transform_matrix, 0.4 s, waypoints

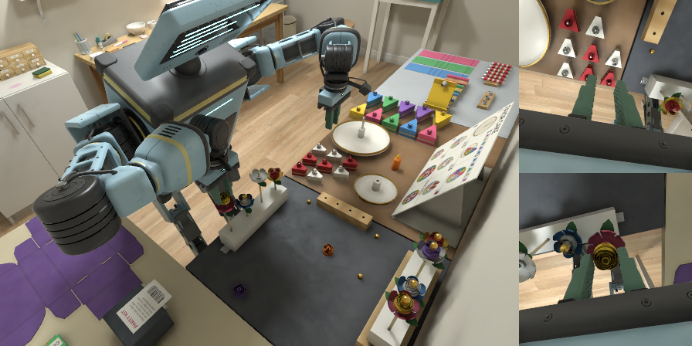R 288 -115 212, 0 0 -100, 0 -100 0, 32. L 376 292 249, 0 1 -100, 0 -100 -1, 24. Base. Camera 760 -457 819, -51 53 -68, 76 64 -7
right matrix: 1.000 -0.004 0.003 0.288 -0.004 -1.000 0.001 -0.115 0.003 -0.001 -1.000 0.212; gripper: 0.032
left matrix: 1.000 -0.004 -0.004 0.376 -0.004 -1.000 0.010 0.292 -0.004 -0.010 -1.000 0.249; gripper: 0.024
base: 0.000 0.000 0.000

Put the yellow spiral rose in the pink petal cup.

right matrix: 1.000 0.001 0.003 0.290 0.001 -1.000 -0.004 -0.115 0.003 0.004 -1.000 0.200; gripper: 0.030
